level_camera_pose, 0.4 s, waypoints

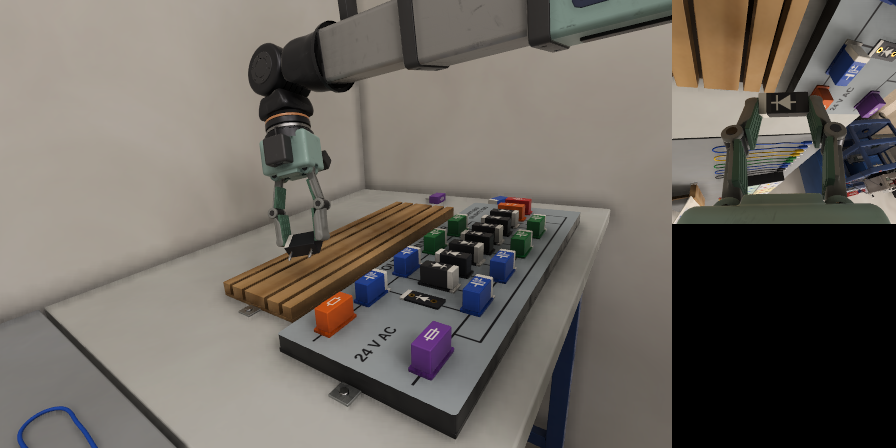R -60 159 480, 6 92 -39, 93 -19 -31, 45. Base. Camera 256, -3 30 95, 100 9 0
R485540370506592461593481469045 B500500500

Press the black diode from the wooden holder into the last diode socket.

R506537360533593517578483440030
